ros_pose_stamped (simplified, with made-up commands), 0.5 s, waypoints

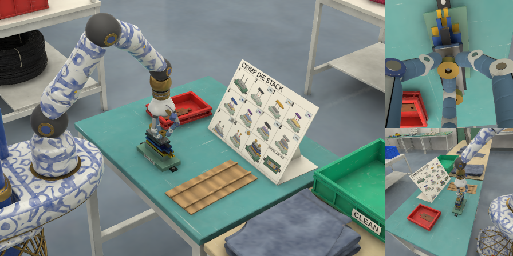R 451 -30 124, 1 -1 -100, -77 63 -1, 23, tips 0 -18 146, 16 9 145, -19 12 146. Base. Camera -522 -1468 1279, 51 66 -55, 80 -60 1
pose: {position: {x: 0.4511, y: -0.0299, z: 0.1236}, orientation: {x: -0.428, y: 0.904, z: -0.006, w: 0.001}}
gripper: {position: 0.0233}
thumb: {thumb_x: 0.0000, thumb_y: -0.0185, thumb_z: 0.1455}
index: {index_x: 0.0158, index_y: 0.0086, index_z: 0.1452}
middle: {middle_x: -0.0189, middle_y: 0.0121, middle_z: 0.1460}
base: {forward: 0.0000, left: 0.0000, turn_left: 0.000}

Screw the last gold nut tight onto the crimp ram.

pose: {position: {x: 0.4513, y: -0.0300, z: 0.1248}, orientation: {x: 0.128, y: 0.992, z: -0.004, w: 0.005}}
gripper: {position: 0.0069}
thumb: {thumb_x: 0.0000, thumb_y: -0.0129, thumb_z: 0.1431}
index: {index_x: 0.0065, index_y: 0.0048, index_z: 0.1411}
middle: {middle_x: -0.0085, middle_y: 0.0038, middle_z: 0.1411}
base: {forward: 0.0001, left: 0.0005, turn_left: 0.000}
